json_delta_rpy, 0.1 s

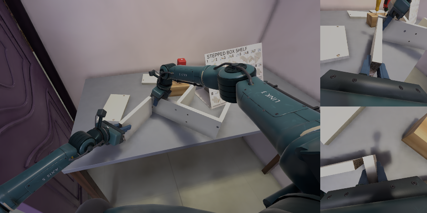R 666 -238 73, 24 18 -95, 58 -81 0, 18. L 562 -53 76, 51 -71 -48, -81 -58 -1, 18. Base. Head -22 42. Camera 107 -31 580, 69 -28 -67, -37 -93 0

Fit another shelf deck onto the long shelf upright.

{"right": {"grip": 0.00}, "left": {"position": {"x": 0.7, "y": -1.2, "z": 0.0}, "grip": 0.00}}
